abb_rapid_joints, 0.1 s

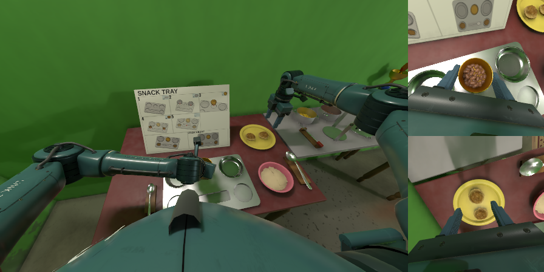R joints 87 40 -101 48 -83 78 -85, 597 -393 115, 1 1 -100, -100 -4 -1, 66. L joints 65 19 -98 114 26 -76 79, 407 -37 63, 53 -24 -81, -42 -91 0, 71. Torso joints 400. Base. Camera 110 -8 549, 69 -7 -72, -10 -100 0
T_ROB_R: MoveAbsJ [87.0,40.1,-101.1,48.3,-82.7,78.0,-84.9], vmax, fine, tool0;
T_ROB_R: g_MoveTo 65.7;
T_ROB_L: MoveAbsJ [64.9,19.1,-98.4,114.1,26.1,-76.5,78.9], vmax, fine, tool0;
T_ROB_L: g_MoveTo 70.8;
Set_torso [400.5];
Set_base [0.0,0.0,0.0];

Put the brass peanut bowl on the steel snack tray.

T_ROB_L: MoveAbsJ [64.5,18.0,-98.2,113.5,26.1,-77.3,79.3], vmax, fine, tool0;
T_ROB_L: g_MoveTo 61.2;
